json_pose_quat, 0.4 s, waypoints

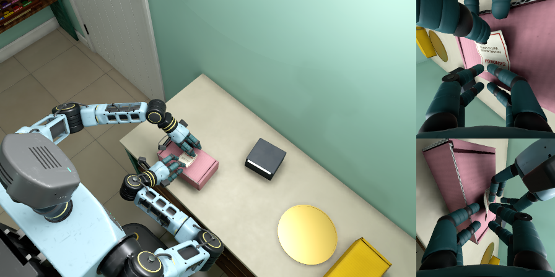R 416 4 105, 85 -7 -52, 52 -5 85, 14, tips 19 -18 131, 19 13 130, -19 12 131, -19 -17 131. L 505 5 94, 16 -64 -75, 6 77 -64, 4, tips 20 10 131, 19 -10 131, -19 -10 131, -19 10 131. Base. Camera 111 -406 1270, 35 30 -89, 66 -75 1
{"right": {"position": [0.416, 0.004, 0.105], "rotation": [0.359, 0.643, 0.590, 0.331], "gripper": 0.014, "thumb": [0.019, -0.018, 0.131], "index": [0.019, 0.013, 0.130], "middle": [-0.019, 0.012, 0.131], "ring": [-0.019, -0.017, 0.131]}, "left": {"position": [0.505, 0.005, 0.094], "rotation": [0.086, 0.002, 0.936, -0.342], "gripper": 0.004, "thumb": [0.020, 0.010, 0.131], "index": [0.019, -0.010, 0.131], "middle": [-0.019, -0.010, 0.131], "ring": [-0.019, 0.010, 0.131]}, "base": [0.000, 0.000, 0.000]}

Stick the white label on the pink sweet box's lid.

{"right": {"position": [0.382, 0.002, 0.108], "rotation": [0.359, 0.644, 0.590, 0.328], "gripper": 0.020, "thumb": [0.019, -0.019, 0.131], "index": [0.019, 0.018, 0.131], "middle": [-0.019, 0.018, 0.131], "ring": [-0.019, -0.018, 0.131]}, "left": {"position": [0.506, 0.006, 0.084], "rotation": [0.091, 0.004, 0.937, -0.337], "gripper": 0.033, "thumb": [0.018, 0.040, 0.136], "ring": [-0.019, 0.011, 0.132]}}
